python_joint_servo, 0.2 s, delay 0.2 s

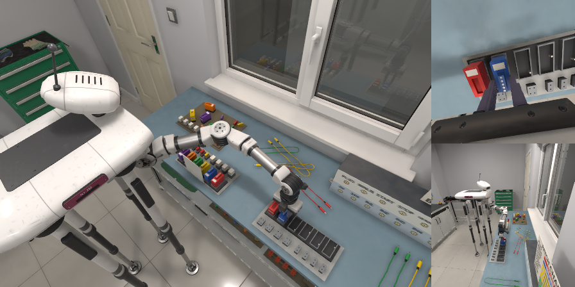R joints 34 98 101 66 77 83 -97, 502 -587 90, -1 0 -100, -2 -100 0, 26. Torso joints 594. Base. Camera 6 -773 1127, 43 51 -75, 67 -73 -10
arm.servo_j([0.587, 1.717, 1.771, 1.150, 1.349, 1.448, -1.691])
arm.gripper.move(0.026)
torso.move(0.594)
base.move(0.000, 0.000, 0.000)

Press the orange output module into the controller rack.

arm.servo_j([0.582, 1.728, 1.763, 1.155, 1.342, 1.458, -1.692])
arm.gripper.move(0.044)
